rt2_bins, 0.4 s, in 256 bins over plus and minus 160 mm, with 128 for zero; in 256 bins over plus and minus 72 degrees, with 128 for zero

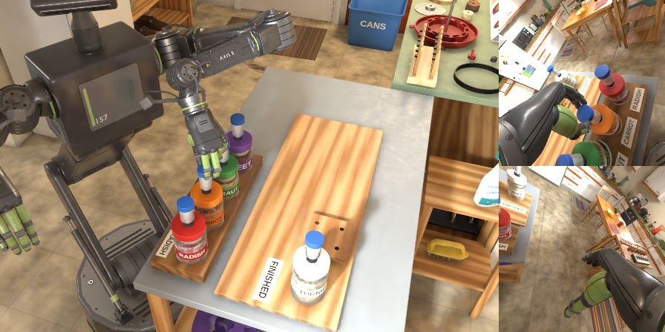R 359 -352 281, 0 0 -100, 100 0 0, 96, tips 15 -12 123, 21 106 124, 4 106 125, -13 107 122, -28 104 102. L 405 54 212, 0 1 -100, -98 18 0, 32, tips 15 -24 124, 24 -71 125, 6 -71 125, -10 -43 56, -22 -42 51. Base. Camera 1112 -414 991, -56 48 -68, 65 76 0

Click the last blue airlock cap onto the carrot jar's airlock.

0 128 128 128 128 128 128 0 128 128 128 128 128 128 128 128 128 128 128 128 128 128 128 128 128 128 128 128 128 155 127 142 131 129 120 129 128 120 130 128 128 128 128 128 128 128 128 128
